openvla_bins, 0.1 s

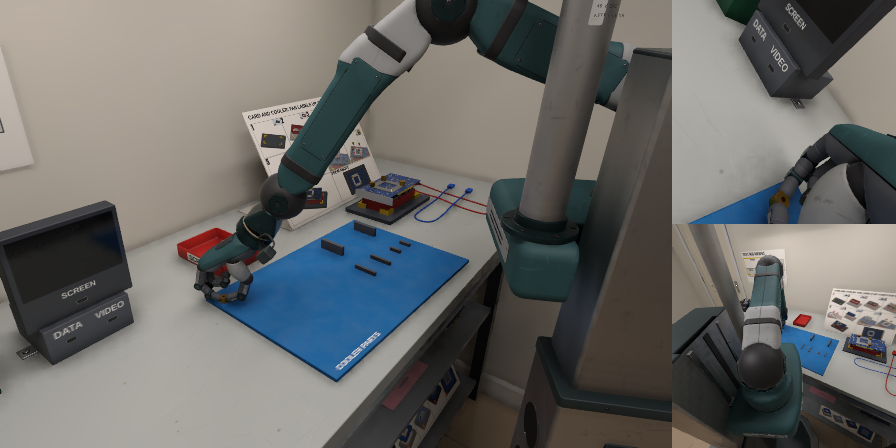R -201 139 799, -1 90 43, -99 -7 12, 1, tips 19 34 106, 19 57 109, 7 43 68. Base. Camera 478, 2 -90 -43

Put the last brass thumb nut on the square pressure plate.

128 126 127 128 128 128 0 128 128 128 128 127 128 128 128 126 128 128 128
